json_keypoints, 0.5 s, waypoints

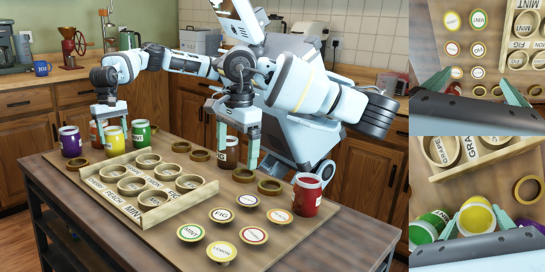R 626 -124 74, -2 17 -98, 99 13 0, 69. L 483 383 184, 0 0 -100, 0 -100 0, 110. Base. Camera 923 970 516, -48 -80 -37, -86 51 1
{"right": {"points": [628.9, -144.3, 192.2, 582.0, -129.4, 74.0, 670.4, -117.8, 74.0]}, "left": {"points": [483.5, 383.1, 303.8, 482.9, 317.9, 184.0, 483.0, 447.9, 183.7]}, "base": [0.0, 0.0, 0.000]}

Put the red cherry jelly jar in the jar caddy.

{"right": {"points": [604.8, -82.2, 295.5, 563.4, -66.6, 177.3, 640.8, -56.5, 177.4]}, "left": {"points": [373.2, 431.5, 275.2, 363.0, 376.7, 155.8, 363.0, 485.8, 155.6]}, "base": [-0.3, 0.2, 0.000]}
